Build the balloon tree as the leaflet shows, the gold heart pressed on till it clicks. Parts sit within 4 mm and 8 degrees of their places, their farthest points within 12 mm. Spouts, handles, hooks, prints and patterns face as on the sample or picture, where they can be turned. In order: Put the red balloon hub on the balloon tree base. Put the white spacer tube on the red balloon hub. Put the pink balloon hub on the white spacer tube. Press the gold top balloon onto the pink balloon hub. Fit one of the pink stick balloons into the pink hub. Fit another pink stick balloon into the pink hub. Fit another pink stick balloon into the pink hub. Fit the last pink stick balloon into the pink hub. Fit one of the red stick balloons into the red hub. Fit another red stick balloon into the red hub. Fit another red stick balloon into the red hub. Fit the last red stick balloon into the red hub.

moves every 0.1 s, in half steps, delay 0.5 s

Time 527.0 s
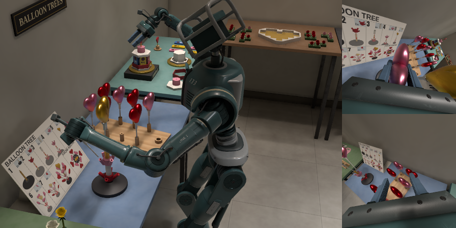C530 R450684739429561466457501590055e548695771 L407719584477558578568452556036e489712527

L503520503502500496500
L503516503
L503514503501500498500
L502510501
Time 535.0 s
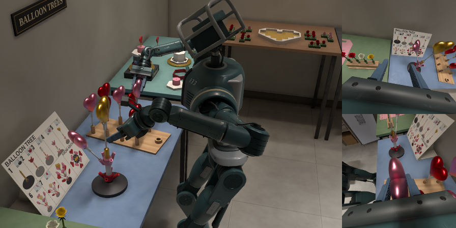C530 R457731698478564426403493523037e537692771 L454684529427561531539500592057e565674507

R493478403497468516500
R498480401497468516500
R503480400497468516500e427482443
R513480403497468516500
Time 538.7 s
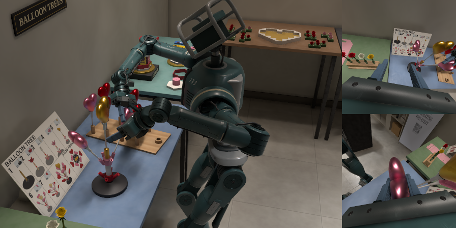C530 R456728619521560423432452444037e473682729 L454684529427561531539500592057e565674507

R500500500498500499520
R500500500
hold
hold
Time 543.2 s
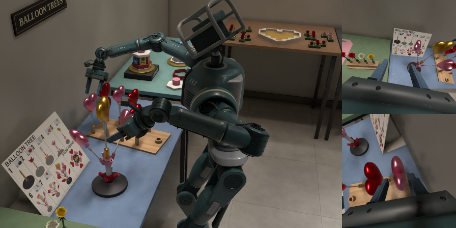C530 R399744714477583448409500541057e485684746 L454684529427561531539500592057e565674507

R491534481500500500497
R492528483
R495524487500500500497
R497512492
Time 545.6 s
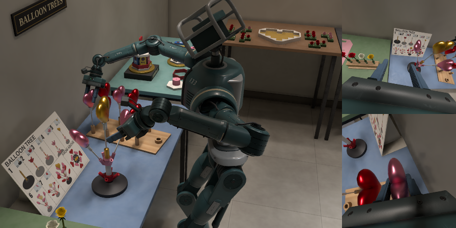C530 R396749707477582448409500541038e481687742 L454684529427561531539500592057e565674507

R516468404489516484500e492468479
R518470401489516484500
R518470401489516486500
R518468401487516485500
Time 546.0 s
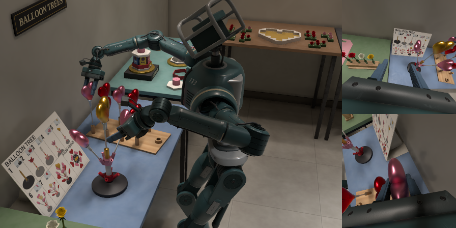C530 R397737700478582447410504544038e482680742 L454684529427561531539500592057e565674507

R516468400487516485500
R517468398489516484500
R519468399489516484500e485470456
R519468399487516485500e485470454
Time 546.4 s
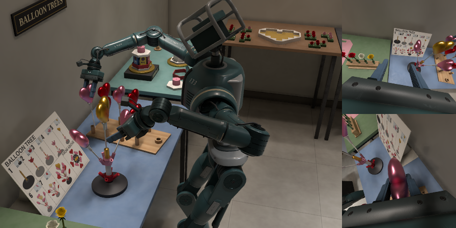C530 R401730680480580443417517553038e481673738 L454684529427561531539500592057e565674507

R518470401487516485500
R516472404489516486500
R515474406490514487500
R516484420492512488500
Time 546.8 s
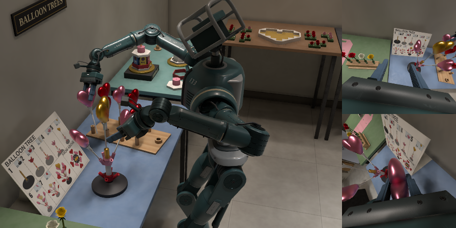C530 R404723659482577439427531561038e478668731 L454684529427561531539500592057e565674507

R515498441492510492500
R513510466495506496500
R511518485498504499500
R506516496
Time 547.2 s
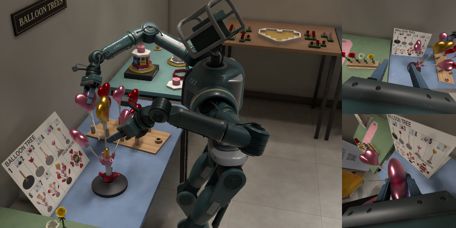C530 R408717638483574435438543565038e475663721 L454684529427562531539500592057e565674507

R503508499
R500504500
hold
hold
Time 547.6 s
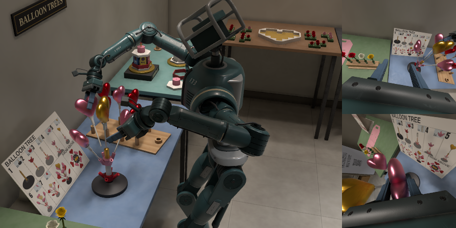C530 R411717627482572433445549567038e473661714 L454684529427561531539500592057e565674507

hold
hold
R502508496
R505518494
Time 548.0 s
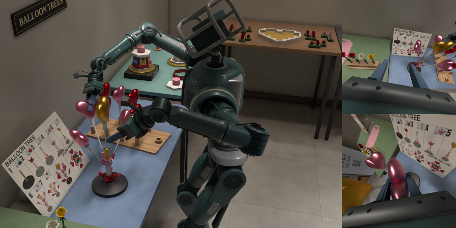C530 R412719626482572433445549568038e473661714 L454684529427561531539500592057e565674507

R508524492
R508524492
R507524490
R507522490
R506518492
R506516492501500498500
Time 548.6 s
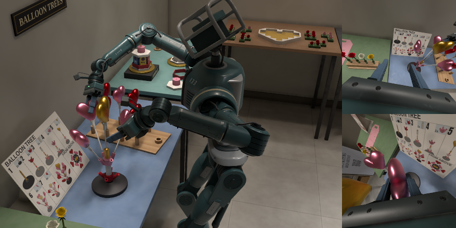C530 R412721626482572433445549568038e473662714 L454684529427561531539500592057e565674507

R505514494
R503514493
hold
R501502498
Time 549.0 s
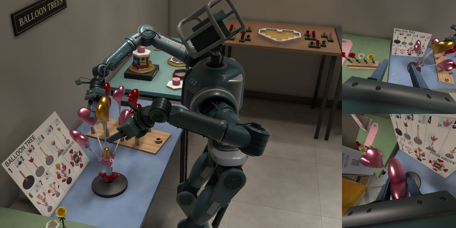C530 R414726624482572433445549568038e472663713 L454684529427561531539500592057e565674507

hold
hold
hold
hold
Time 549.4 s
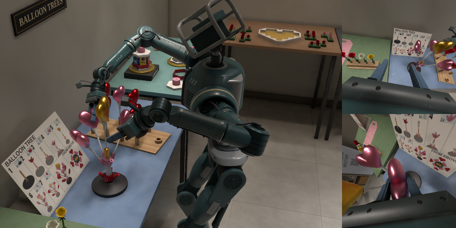C530 R414729622482573434445549568038e471664712 L454684529427561531539500592057e565674507

R500500500500500500519
hold
hold
hold
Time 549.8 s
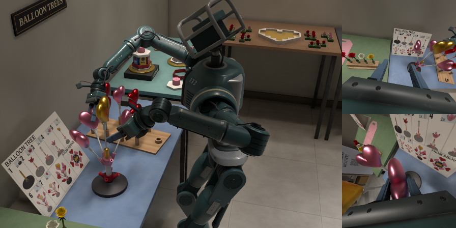C530 R415729622482573434445549568038e471664712 L454684529427561531539500592057e565674507

hold
hold
hold
hold
hold
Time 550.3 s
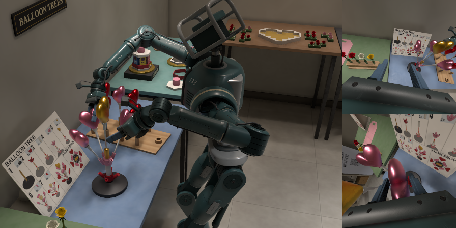C530 R415729622482573434445549568057e471664712 L454684529427561531539500592057e565674507

R504488511
R507474525
R510458537
R512452547502498501500
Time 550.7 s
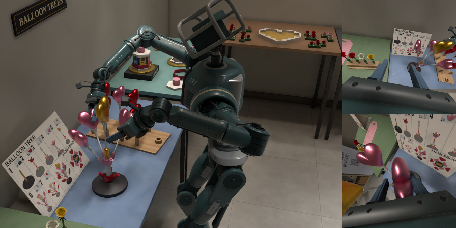C530 R415729622482573434445549568057e471664712 L454684529427561531539500592057e565674507

R517458560502496505500e535472550
R522470573501494507500e540478564
R526484588501492512500
R527496602504488515500
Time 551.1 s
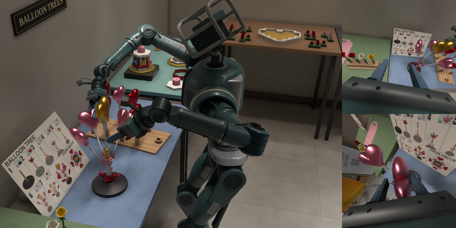C530 R415726625482573434445549568057e472663714 L454684529427561531539500592057e565674507

R523506606504488515500
R517512608504488515500
R513516609502488514500e554548581
R510520610502488514500e554556575
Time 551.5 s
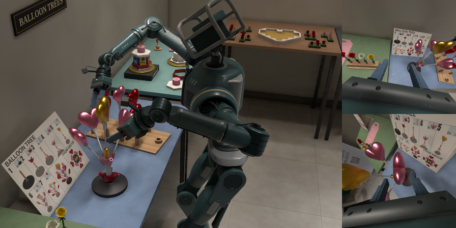C530 R420718639481572434441546567057e479657725 L454684529427561531539500592057e565674507

R506522610504488515500
R504524609504490515500
R502526608502490514500
R503526606503488512500
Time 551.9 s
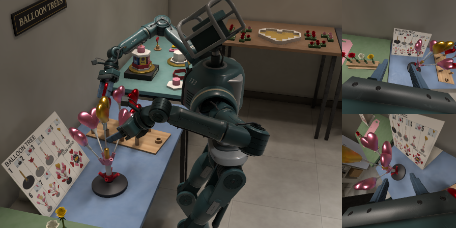C530 R424719659479572434432538563057e490661743 L454684529427561531539500592057e565674507

R504528609503488512500
R507532608504490515500e543530526
R510536605504490515500e543524521
R514538602504488515500
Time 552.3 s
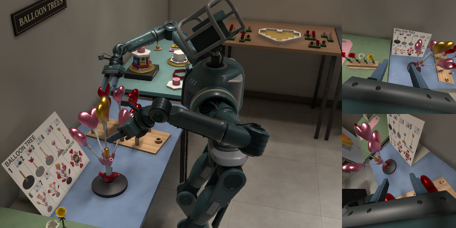C530 R426724685476570433422527557057e502672757 L454684529427561531539500592057e565674507

R518542598502488514500
R522548593502490514500
R525550586502490514500
R527548573503492512500
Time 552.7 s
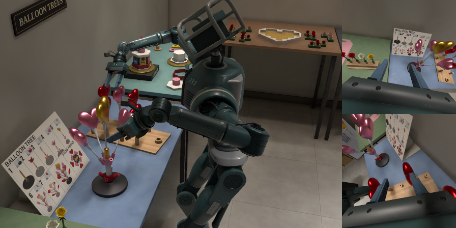C530 R427730708474569433416517551057e511680764 L454684529427561531539500592057e565674507

R519534550502494510500
R513520530502496505500
R506510516501498503500
R501506507
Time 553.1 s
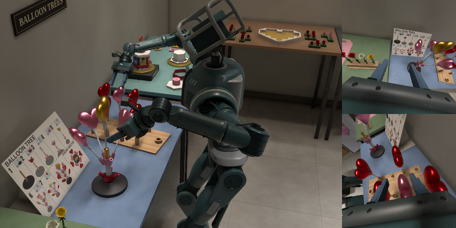C530 R431739728472567432411507544057e519686768 L454684529427561531539500592057e565674507

R499502502
R499502502
hold
R500500500
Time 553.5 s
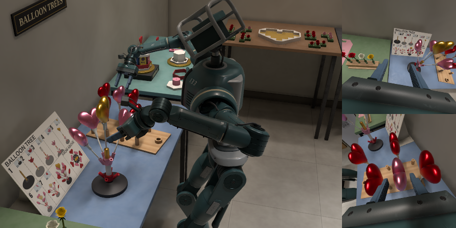C530 R434746738470566431409501540057e523690769 L454684529427561531539500592057e565674507

hold
hold
hold
R499508493502500501497
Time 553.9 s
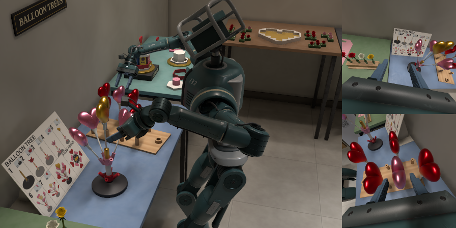C530 R434746739470566431409501540057e523690769 L454684529427561531539500592057e565674507

R496518485502500501496
R491526476
R489530471500500500497
R487530470
R488526473500500500497
R490522478
R492516483499500502497
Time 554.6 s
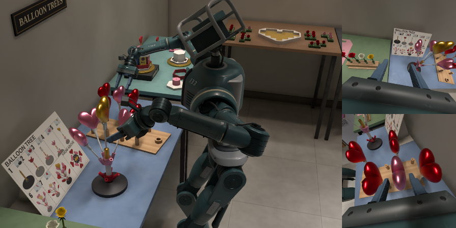C530 R434748737470567432409500540053e522690769 L454684529427561531539500592057e565674507

R498510490
R500504496500500500497
R500500500
R500500500500500500497
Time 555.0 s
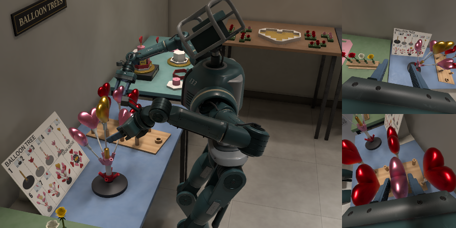C530 R432754732470567432409500540047e518691768 L454684529427561531539500592057e565674507

hold
hold
R500500500500500500497
hold
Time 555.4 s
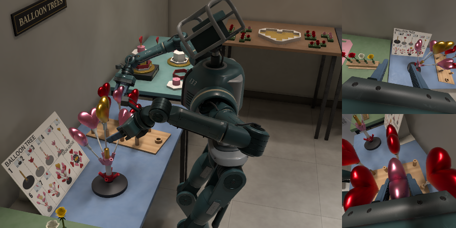C530 R431757729470567432409500540042e517691767 L454684529427561531539500592057e565674507

hold
hold
hold
hold
R500482500
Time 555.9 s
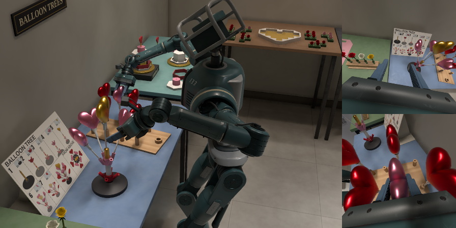C530 R431757729470567432409500540038e517691767 L454684529427561531539500592057e565674507

R500462500
R500444500
R500434500
R501428494
R504430482502500501500
R511434457503504503500
R517434433505506504500
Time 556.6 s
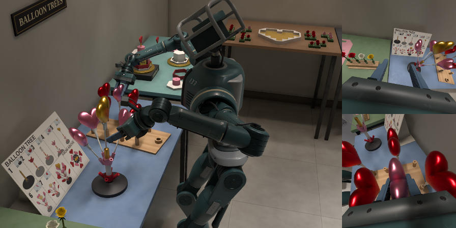C530 R431753729470567432409500540038e518690767 L454684529427561531539500592057e565674507

R521434419504506506500
R520434415504508506500
R521438413504508506500
R522440411504508506500
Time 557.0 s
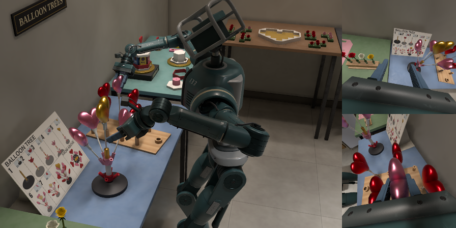C530 R431740728469567432409499541038e522688768 L454684529427561531539500592057e565674507

R523444409504506506500e488478497
R523448409504508506500e477470492
R524450408504508506500e472462490
R525454404504508506500e462454483
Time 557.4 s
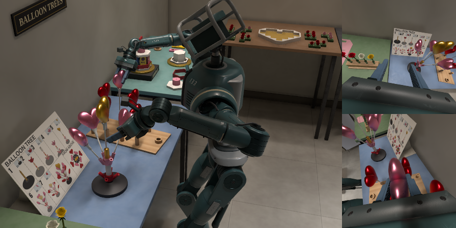C530 R434726714464568436410495544038e526688770 L454684529427561531539500592057e565674507

R525456404504508506500
R524458401504508506500
R525460399506508507500
R525462399506508507500e440418443
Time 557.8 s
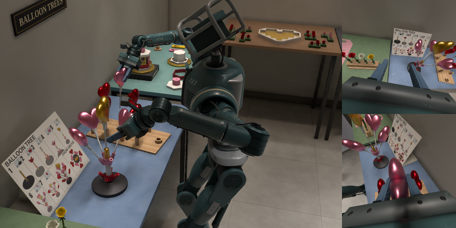C530 R440712692457568441414488549038e524683769 L454684529427561531539500592057e565674507

R527462400504508506500e445414432
R526464402504508506500e450414421
R525466408504508506500e457422415
R521470418502508505500e467432417
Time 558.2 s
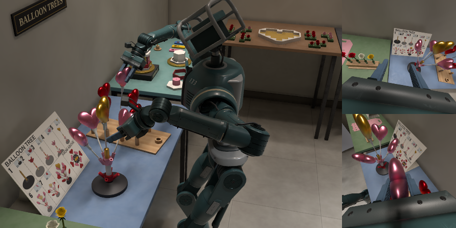C530 R445703672450568446417482554038e514672764 L454684529427561531539500592057e565674507

R517478437500506504500
R512486459501504503500
R506492481
hold
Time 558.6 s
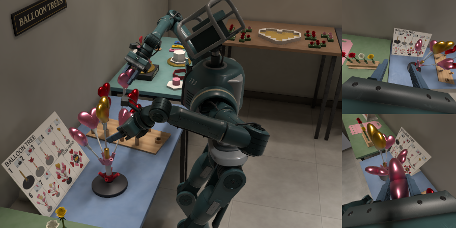C530 R451695651444568453422475557038e502654749 L454684529427561531539500592057e565674507

hold
hold
hold
B497502500
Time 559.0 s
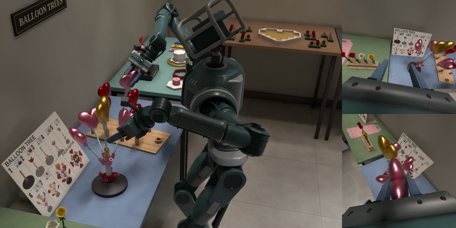C530 R455691637439567457426471560038e497643735 L454684529427561531539500592057e565674507

B487508500
B474516500
B462523500
B454528501
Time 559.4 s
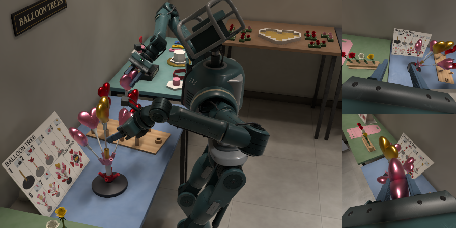C530 R455690637439567457426472560038e497643734 L454684529427561531539500592057e565674507

B451530501
B453529500
B459526500
B470519500
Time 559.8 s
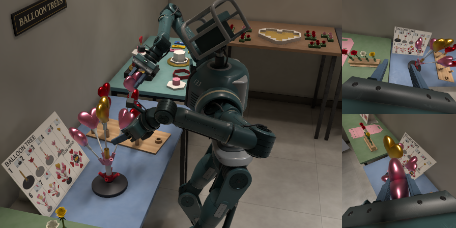C530 R461691633440567457425472560038e502643731 L461684525428562531539500592057e570674504

R495502502500500500500 B484510500
hold
hold
hold
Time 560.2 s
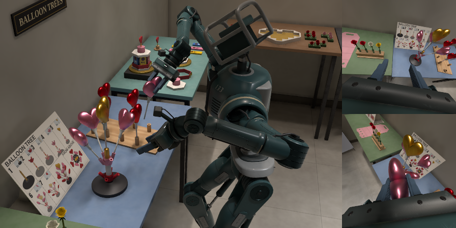C530 R483690620439567457425471560038e522643719 L482684512427561531539500592057e591674492

hold
hold
hold
hold
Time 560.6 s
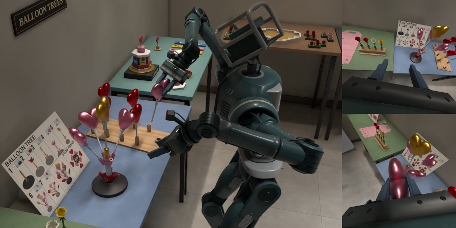C530 R489690616439567457426471560038e531643714 L489684508427561531539500592057e600674487

R491508490
R484520477501502503500
R471536461503506503500
R459544449504508506500
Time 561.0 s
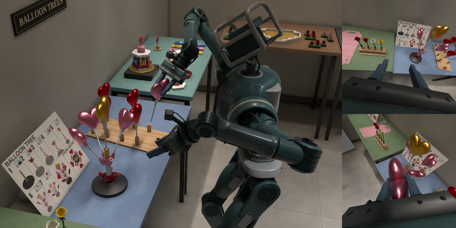C530 R488690617439567457426471560038e530643714 L488684509427561531539500592057e599674487

R452552439506508507500
R449558433506508507500e449508403
R446556430506508507500e453514398
R442552428506508507500e459522396
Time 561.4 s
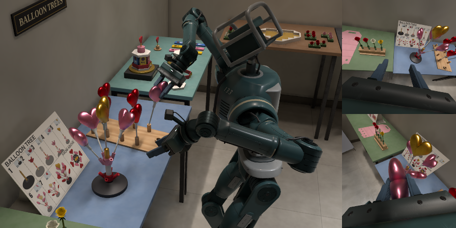C530 R486693614438566458426470561038e528643712 L488684509427561531539500592057e599674487

R441544426505508509500
R439536425507510510500
R437522424507510510500
R438512429507510510500
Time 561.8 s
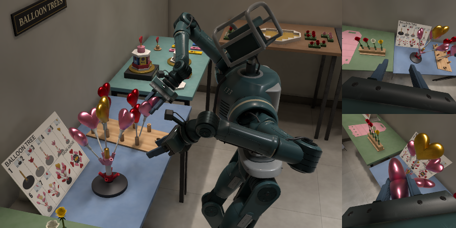C530 R477703603434565464431465563038e517643694 L488684509427562531539500592057e599674487

R446512450506508507500
R458516472505506504500
R472520494e499514478
R486518507501502503500e498506495
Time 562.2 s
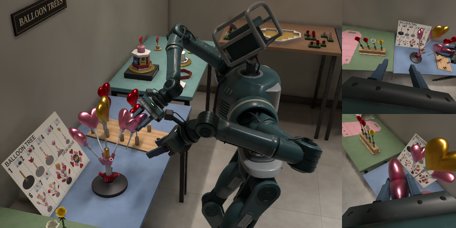C530 R463713585427563472438457566038e510649672 L488684509427562531539500592057e599674487

R494512508e497504501
R497508507
hold
hold
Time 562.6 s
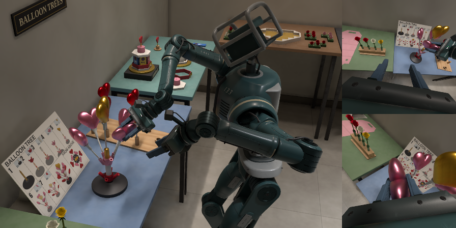C530 R452716576423560479444452568038e508656656 L488684509427562531539500592057e599674487

hold
hold
hold
R496510505
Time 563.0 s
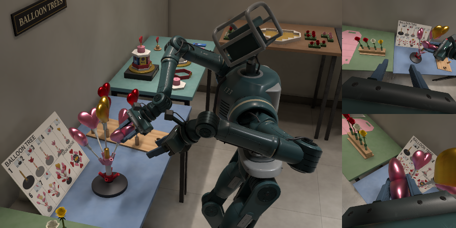C530 R451719577422560480445451568038e508657656 L488684509427561531539500592057e599674487

R492518508
R491524509
R492522508
R494524508
R494522508
R494520508
R495516506
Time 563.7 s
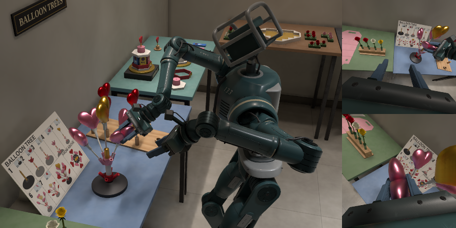C530 R450721578422560480445451568038e507658656 L488684509427561531539500592057e599674487

R495514506
R496512505
R498508504
hold
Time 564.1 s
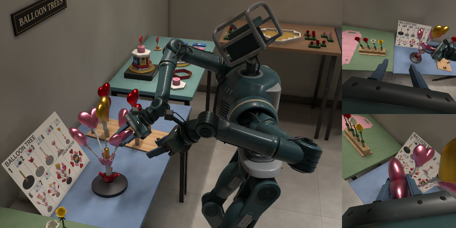C530 R449726580423560480445451568038e506660657 L488684509427561531539500592057e599674487

hold
hold
hold
hold
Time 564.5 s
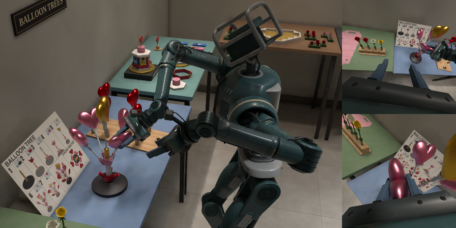C530 R448729581423560479445452568038e505662658 L488684509427561531539500592057e599674487

hold
hold
R500500500499500502519
hold
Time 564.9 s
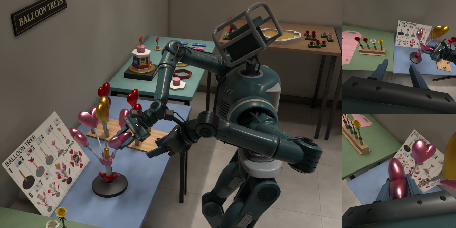C530 R448729581423560479445452568038e504662658 L488684509427561531539500592057e599674487

hold
hold
hold
hold
hold
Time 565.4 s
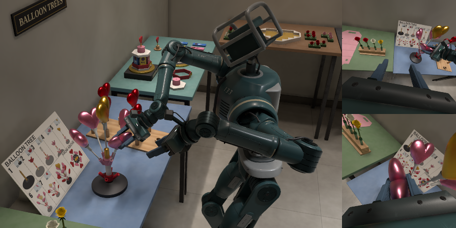C530 R448729581422559479445451568042e504662658 L488684509427561531539500592057e599674487

R512490503
R525480507
R542466510e515462515
R549460513499498497500e518456519
